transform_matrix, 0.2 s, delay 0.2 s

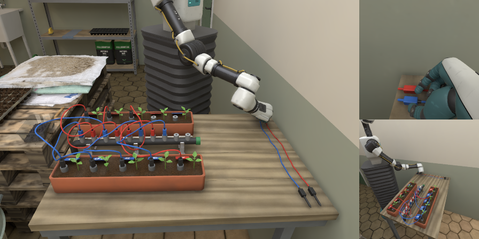R 515 -20 24, -39 52 -76, 80 60 0, 9, tips 15 30 124, 15 63 126, 6 44 74, -10 40 66, -22 40 59. Base. Camera 922 -945 586, -60 60 -53, 70 71 1
matrix: -0.462 0.799 -0.385 0.515 0.609 0.601 0.517 -0.020 0.645 0.004 -0.764 0.024; gripper: 0.009; thumb: 0.015 0.030 0.124; index: 0.015 0.063 0.126; middle: 0.006 0.044 0.074; ring: -0.010 0.040 0.066; little: -0.022 0.040 0.059
base: 0.000 0.000 0.000

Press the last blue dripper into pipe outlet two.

matrix: -0.460 0.799 -0.388 0.509 0.610 0.602 0.516 -0.014 0.646 0.001 -0.764 0.013; thumb: 0.015 0.029 0.124; index: 0.015 0.064 0.126; little: -0.021 0.040 0.058
